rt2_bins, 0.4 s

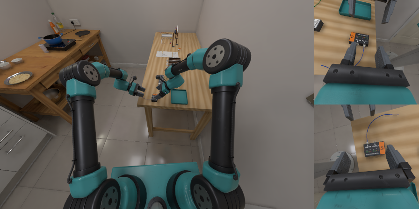R 642 -45 101, 13 69 -71, 98 -18 0, 94. L 662 75 90, -16 -91 -38, -98 17 0, 50. Camera 45 -4 695, 62 -4 -78, -6 -100 0

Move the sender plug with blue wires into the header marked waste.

0 123 125 131 128 128 128 0 129 132 133 128 128 128 118
